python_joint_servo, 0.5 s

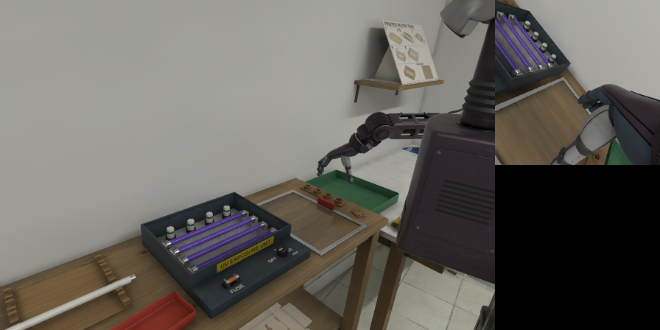R joints 105 102 -112 138 58 -58 43, 359 -323 192, 0 0 -100, 100 2 0, 81, tips 13 -11 103, 18 89 104, 3 90 106, -11 90 102, -23 86 87. Torso joints 745. Base. Camera 79 596 591, 51 -77 -38, -82 -56 4
arm.servo_j([1.825, 1.774, -1.946, 2.408, 1.019, -1.017, 0.755])
arm.gripper.move(0.081)
arm.move_thumb(0.013, -0.011, 0.103)
arm.move_index(0.018, 0.089, 0.104)
arm.move_middle(0.003, 0.090, 0.106)
arm.move_ring(-0.011, 0.090, 0.102)
arm.move_little(-0.023, 0.086, 0.087)
torso.move(0.745)
base.move(0.000, 0.000, 0.000)

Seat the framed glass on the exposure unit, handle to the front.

arm.servo_j([1.826, 1.770, -1.945, 2.414, 1.015, -1.022, 0.762])
arm.move_thumb(0.013, -0.010, 0.103)
arm.move_little(-0.023, 0.085, 0.087)
base.move(0.000, -0.111, -0.056)
